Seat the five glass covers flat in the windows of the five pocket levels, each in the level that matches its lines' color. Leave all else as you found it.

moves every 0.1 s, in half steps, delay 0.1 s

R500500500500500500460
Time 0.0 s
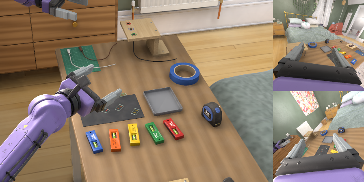C539 R490690488557514581575530441094e412702377 L463701602596510473473505404094e327689630

R507514513497504505460
R519536535494512510460
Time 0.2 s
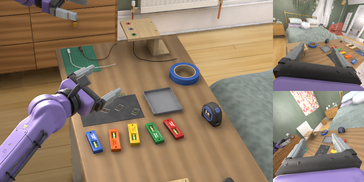C539 R491691488558514580575530441057e412702377 L463701602596510473473505404094e327689630

R528558557488522517484
R535572568485528522500
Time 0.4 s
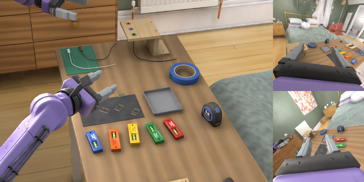C539 R493695493561519577571532437041e418695378 L463700602596510473473505404094e327689630

R538576573484534527500e612358571
R543590584481542533500e633360616
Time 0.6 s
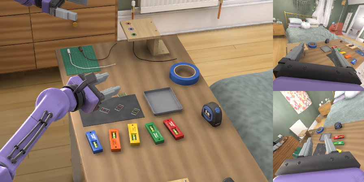C539 R496702498565528570562533429041e427682383 L463701602596510473473505404094e327689630

R546602596478550538500e644366667
R548614604474556544500e638382709
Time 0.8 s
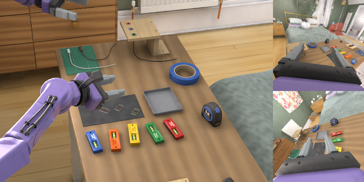C539 R501710506570539559548535420041e439671394 L463700602596510473473505404094e328689630

R548618604471560548500e614414731
R544616594469562549500
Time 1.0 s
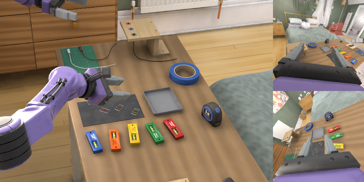C539 R506720514573553543529533410041e451662413 L463701602596510473473505404094e327689630

R537612586469562551500
R531606575471558548500
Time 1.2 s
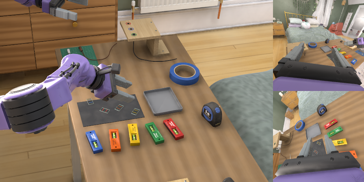C539 R510730522571567524507528404041e457660432 L463701602596510473473505404094e327689630

R524600566473554548500
R519590553476550543500
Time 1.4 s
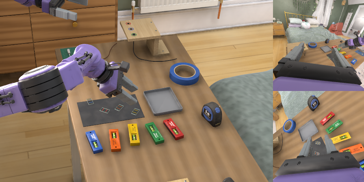C539 R513739528563577507488519403041e460663448 L463701602596510473473505404094e327689630

R512578542478544538500
R507564529483536531500
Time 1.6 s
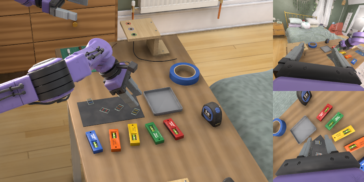C539 R514746532554584494472510405041e461669461 L463701602596510473473505404094e327689630

R503552520485528524500
R502536510492518516500
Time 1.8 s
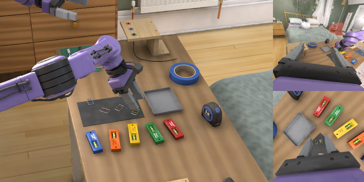C539 R515751534546588485463503407041e460674468 L463701602596510473473505404094e327689630

R499524504496510509500
hold
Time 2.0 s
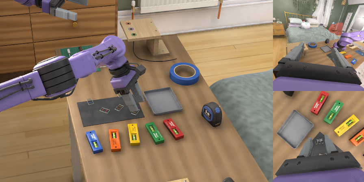C539 R515753534542589482459500409041e460676472 L463701602596510473473505404094e327689630

hold
R500500500
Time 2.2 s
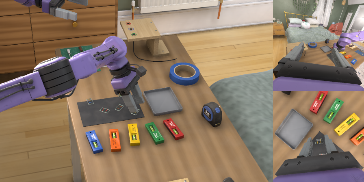C539 R515754534541589481459500409041e460677472 L463701602596510473473505404094e327689630

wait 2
R504512499500498500500
R506524499
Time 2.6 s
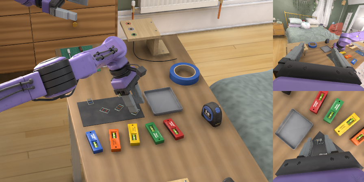C539 R515754534541589482459500409041e460677472 L463701602596510473473505404094e327689630

R506530499
R502526500500498498500
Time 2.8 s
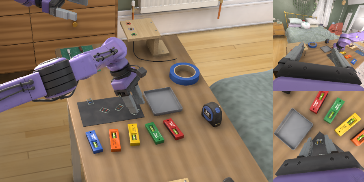C539 R515756534541589482459500409041e460679472 L463701602596510473473505404094e327689630

hold
hold
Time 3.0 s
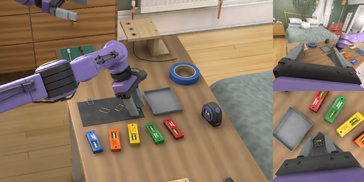C539 R516758534542589482460500408041e460680472 L463701602596510473473505404094e328689630

R500502498500500500497
hold
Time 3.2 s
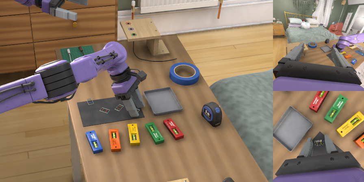C539 R516758534542589482460500408041e460680472 L463701602596510473473505404094e327689630

hold
R500502500500500500497
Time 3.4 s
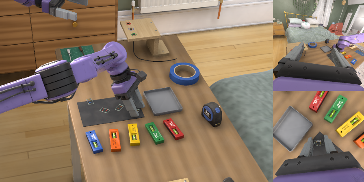C539 R516758534542589482460500408038e460680472 L463701602596510473473505404094e327689630

hold
R500502500500500500497
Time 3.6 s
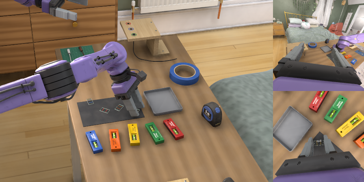C539 R516758534542589482460500408036e460680472 L463701602596510473473505404094e327689630

hold
R500502500500500502497
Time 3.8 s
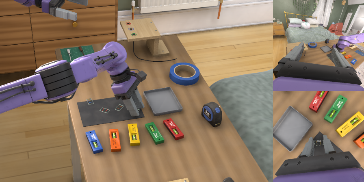C539 R516758534542589482460500408033e460680472 L463701602596510473473505404094e327689630

hold
R500502500500500500497
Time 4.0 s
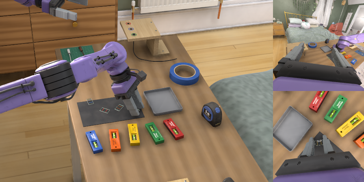C539 R516758534542589482460500408030e460680472 L463701602596510473473505404094e327689630

hold
hold
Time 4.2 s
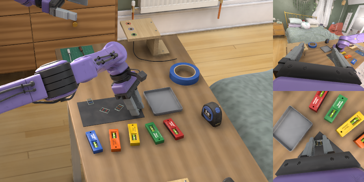C539 R515758534542589482460500408029e460680472 L463701602596510473473505404094e327689630

hold
hold
R501478479500490502500
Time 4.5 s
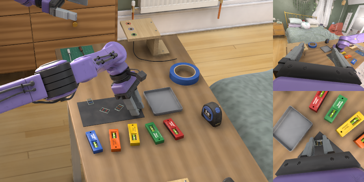C539 R515758534542589482460500408029e460680472 L463701602596510473473505404094e327689630

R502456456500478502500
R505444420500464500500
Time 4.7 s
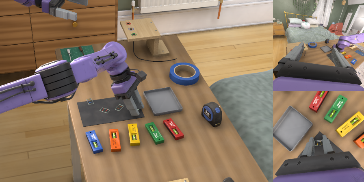C539 R515757533542589483463500407029e461677468 L463701602596510473473505404094e327689630

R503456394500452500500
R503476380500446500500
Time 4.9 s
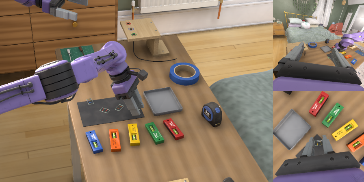C539 R516752526544589488473500404030e462671457 L463701602596510473473505404094e328689630

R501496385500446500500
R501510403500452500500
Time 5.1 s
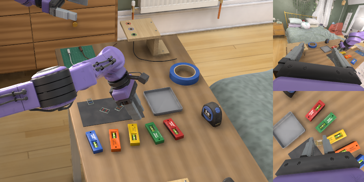C539 R516750515546589495489500401030e462669443 L463701602596510473472505404094e328689630

R498520424500460500500
R498522451500474502500
